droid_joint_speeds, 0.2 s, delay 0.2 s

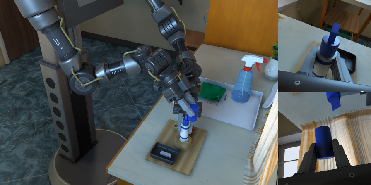R joints 18 -7 -37 96 58 -66 -27, 602 -86 229, 71 1 -70, -4 100 -3, 31. L joints 38 10 -70 52 -19 18 -150, 572 -60 104, 31 -88 -36, -94 -34 0, 31. Torso joints 846. Base. Camera 846 -818 827, -44 69 -57, 84 54 0

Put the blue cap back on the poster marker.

[-0.18, 0.04, 0.01, -0.10, -0.50, 0.17, 0.49, 1.00, 0.00, 0.00, 0.00, -0.01, 0.00, 0.01, 0.00, 1.00, 0.002, 0.000, 0.000, 0.00]
